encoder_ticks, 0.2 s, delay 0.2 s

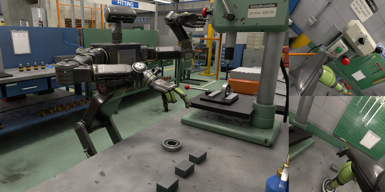R joints 81 60 -85 114 -150 56 -102, 581 -229 161, 41 12 -90, 91 -8 40, 96, tips 15 -10 123, 24 103 125, 7 103 126, -10 40 66, -21 39 60. L joints 90 40 -36 124 -131 85 -43, 471 94 534, 53 -84 -8, -84 -54 7, 96, tips 15 12 123, 21 -106 124, 4 -106 125, -13 -107 122, -28 -104 102. Torso joints 423. Camera 1001 -984 447, -59 76 -27, 79 62 0
2973,2728,1086,3346,341,2691,888,96,15,-10,123,24,103,125,7,103,126,-10,40,66,-21,39,60,3073,2499,1633,3456,562,3018,1559,96,15,12,123,21,-106,124,4,-106,125,-13,-107,122,-28,-104,102,423

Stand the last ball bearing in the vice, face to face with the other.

2921,2785,1110,3311,401,2664,990,96,15,-10,124,24,103,126,6,104,126,-10,40,66,-21,39,60,3073,2499,1633,3455,562,3018,1559,96,15,12,123,21,-106,124,4,-106,125,-13,-107,122,-28,-104,102,423
